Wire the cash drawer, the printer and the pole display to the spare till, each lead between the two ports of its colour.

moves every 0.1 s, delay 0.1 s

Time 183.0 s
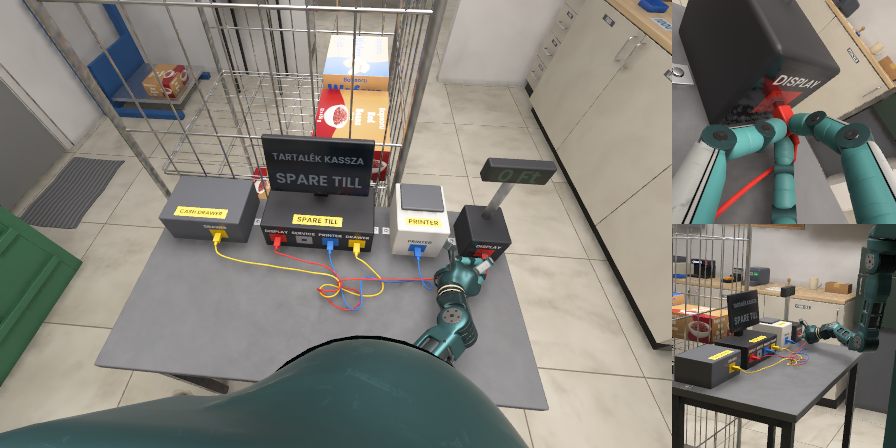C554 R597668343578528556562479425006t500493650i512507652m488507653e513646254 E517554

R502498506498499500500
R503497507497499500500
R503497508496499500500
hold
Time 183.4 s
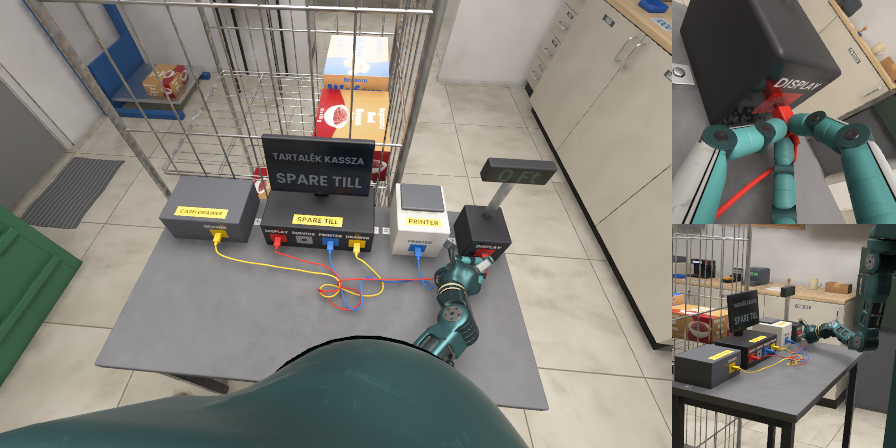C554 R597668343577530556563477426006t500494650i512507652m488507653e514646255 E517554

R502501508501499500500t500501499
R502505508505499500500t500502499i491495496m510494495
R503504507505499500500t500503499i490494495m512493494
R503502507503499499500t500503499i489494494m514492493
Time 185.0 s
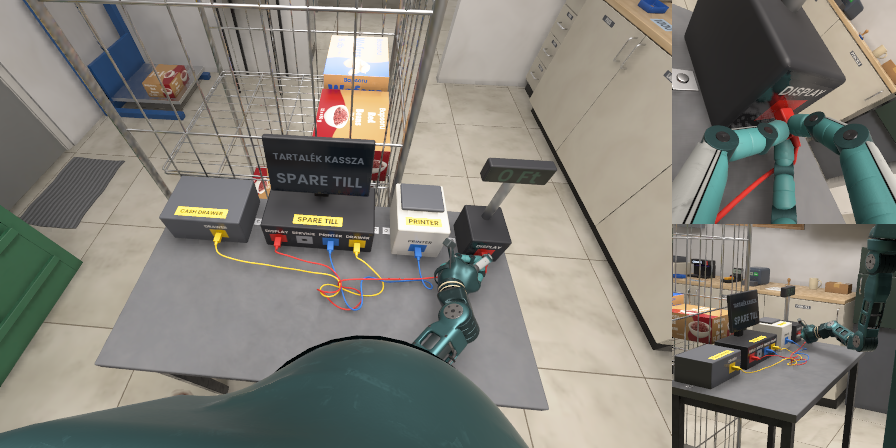C554 R597668345577530557564477426004t500496649i511506652m487508653e515646256 E517554

Rt500512492i476486483m526485482
Ri476486482m527484481
Rt500513491i475485481m528484480
Rt500514491i474485480m529483479
R503499505
R503499503t500515490i472484478m531482477
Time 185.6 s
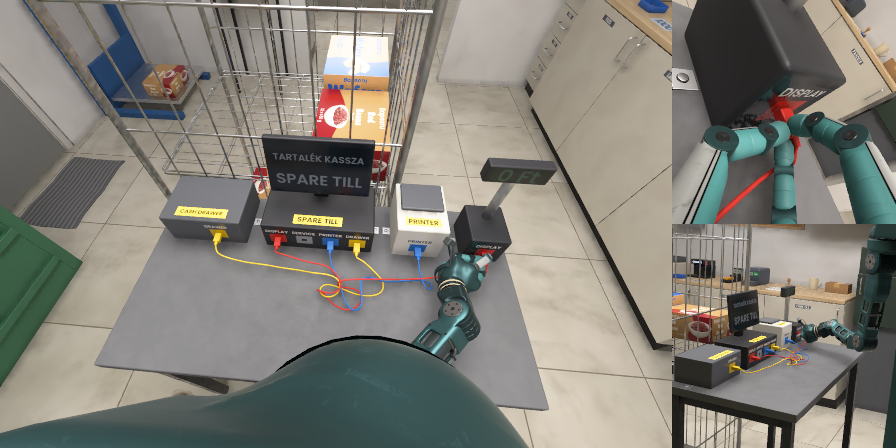C554 R597668345577531556564477426003t500497648i510506652m487508653e515646256 E517554

R503500500
R503500499t500516489i471483476m532481475
R502500498
R503500501t500512492i475485481m528484480
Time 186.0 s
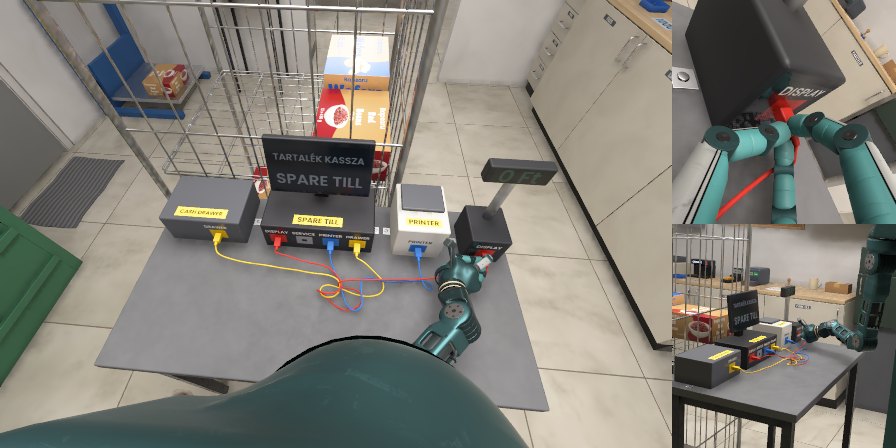C554 R597668344576530557564476427002t500498648i510506652m487507653e514646255 E517554

R503500504t500509494i477487484m525486483
Rt500503498i484491489m519489488
R503500503t500491503i497498497m506497496
R503501502t500483505i506503500m496502499
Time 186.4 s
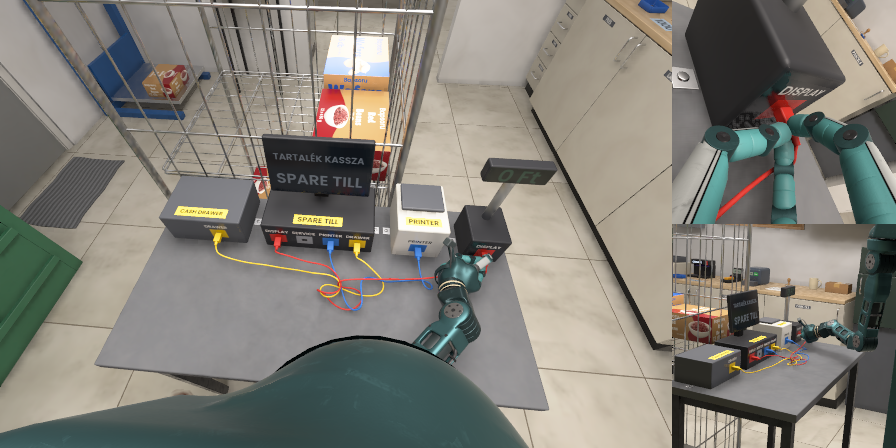C554 R597668345576530557564477427002t500498647i511506652m487507653e515646256 E517554

R503501501t500481505i507504501m495503500
R501500500i507504501m494503501
R498499498t500496501
R493498495i501501500m494503501
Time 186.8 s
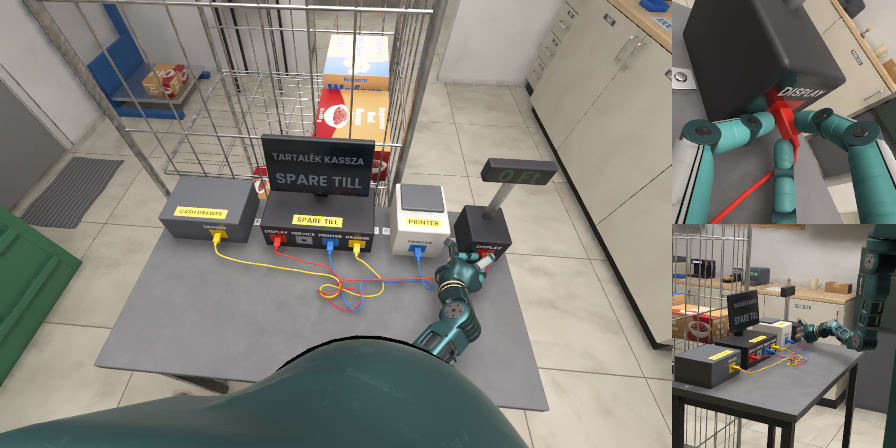C554 R597668344577530557564477427021t500481652i517510652m485509651e514646255 E517554

R488496491t500498501m494503501
R484491488t500499500m495503501
R483486488t500500499m499500501
R489490492t500501500m502499500
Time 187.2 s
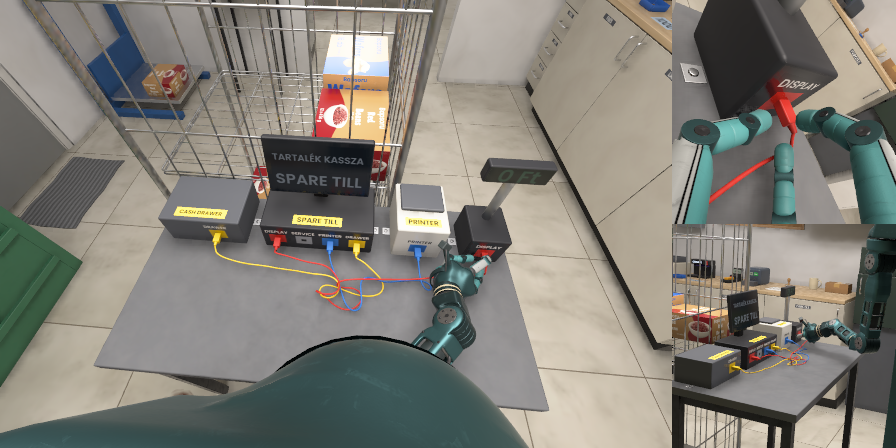C554 R591665341577530557564477427027t500479653i518510652m480512653e510646252 E517554

R496496497
hold
Rm501499500
R500499499t500497500i502501500m499501500
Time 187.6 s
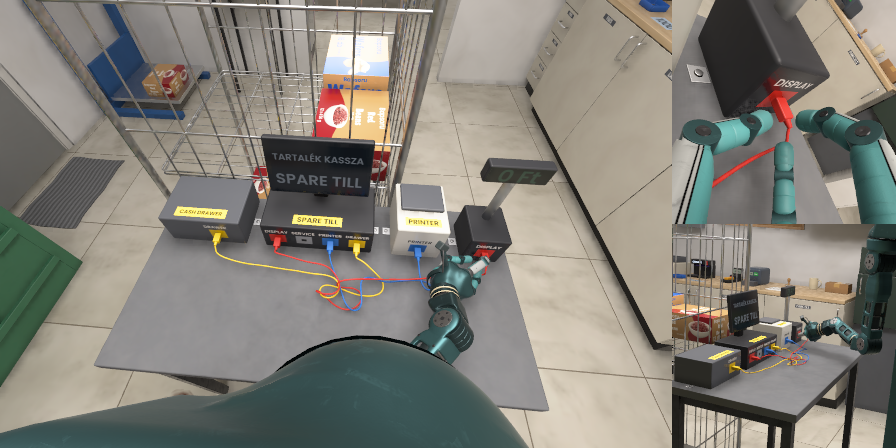C554 R589663339577530557564477427025t500480653i518510652m481511653e508647249 E517554

R496490493t500492500i507504500m494504500
R493480486
R493472479
R494468474i502501500
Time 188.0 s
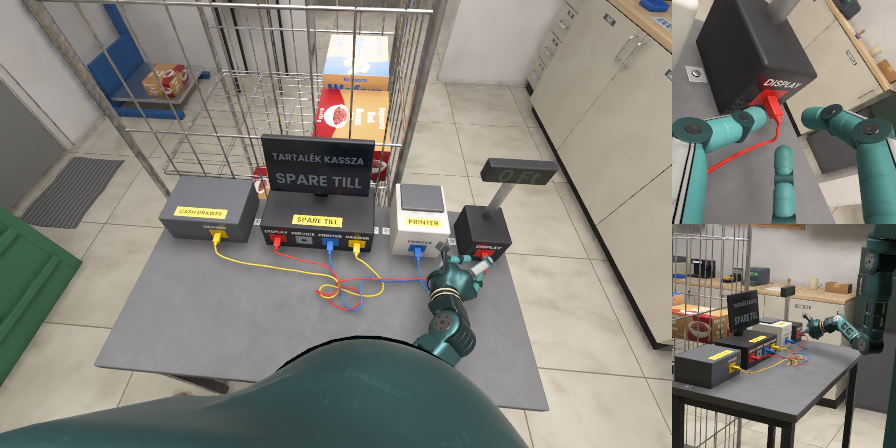C554 R588657335576530557564477427038t500473653i524514652m477513653e506647248 E517554

R495466471
R496468472
R497472476
R498479481
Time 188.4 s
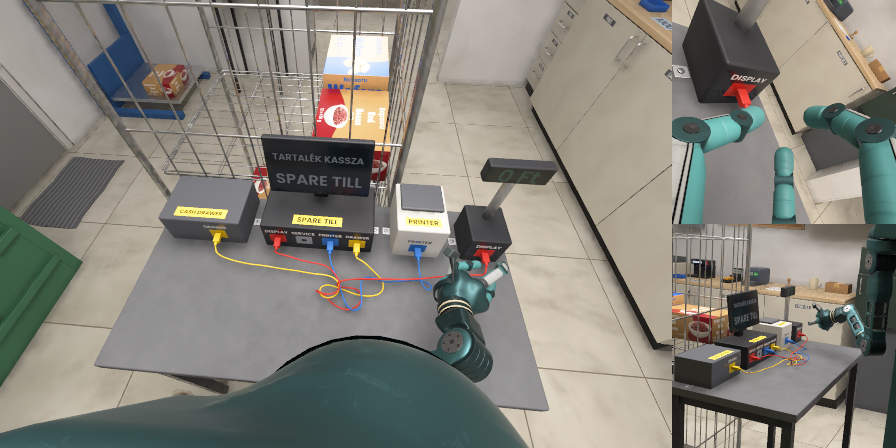C554 R585644324576530557564477427040t500472653i525514652m475514653e501647245 E517554

R499488490
R500496497
hold
hold
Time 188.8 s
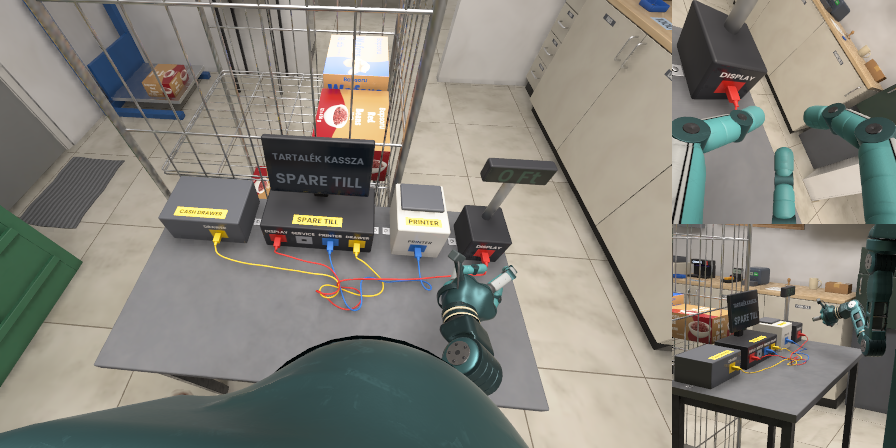C554 R585639320576530557564477427040t500472653i525514652m475514653e500646244 E517554

hold
hold
hold
hold
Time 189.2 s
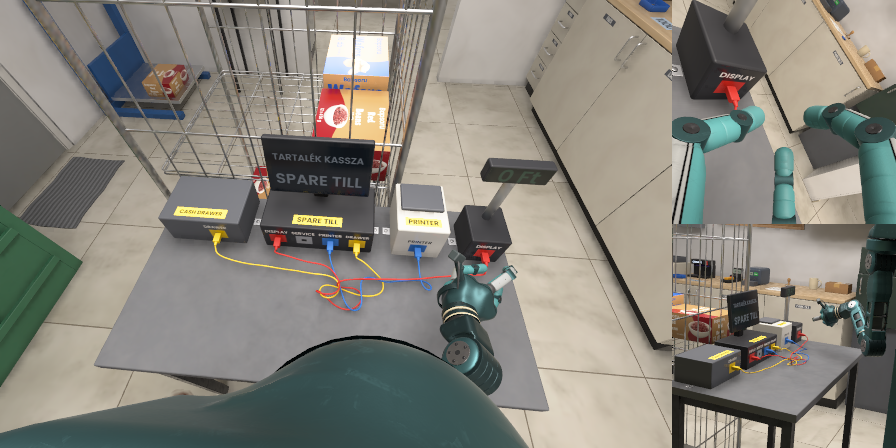C554 R585639320577530557564477427040t500472653i525514652m475514653e500647244 E517554

hold
hold
hold
hold
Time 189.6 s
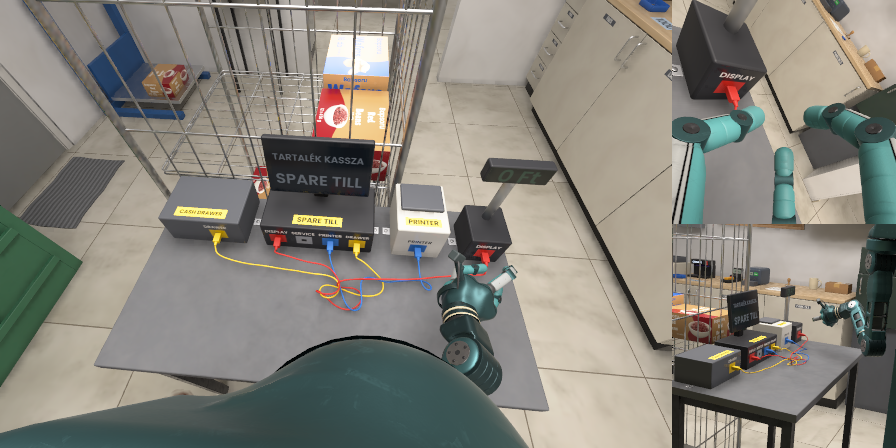C554 R585639320577530557564477427040t500472653i525514652m475514653e500646244 E517554

done
